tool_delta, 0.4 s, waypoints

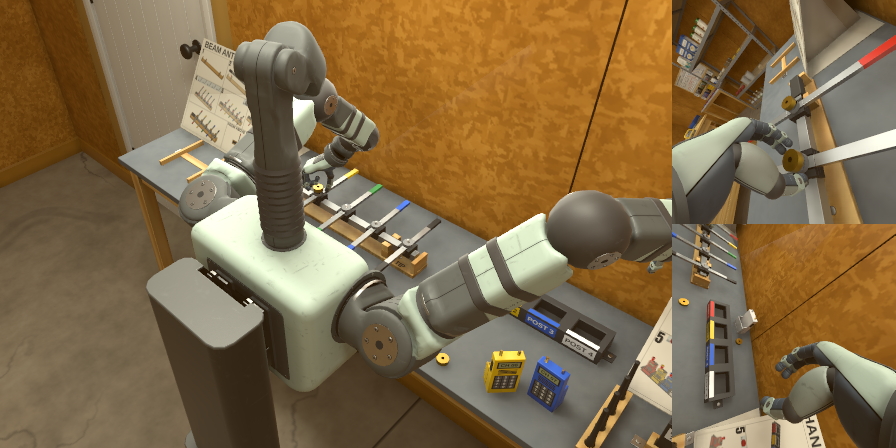R 525 717 742, 1 100 0, 5 0 100, 35, tips 12 15 104, 20 63 105, 6 63 105, -9 34 55. L -64 939 1256, -1 100 0, 96 1 -27, 36, tips 12 -15 104, 20 -64 105, 5 -64 105, -8 -34 55. Base. Camera 1031, -1 65 76, 100 2 0

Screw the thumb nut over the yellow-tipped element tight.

R500500500500500500499t500500500i500500500m500500500r500500500 L499502501500499413489t500495500i500505500m500505500r500500499 B500500500
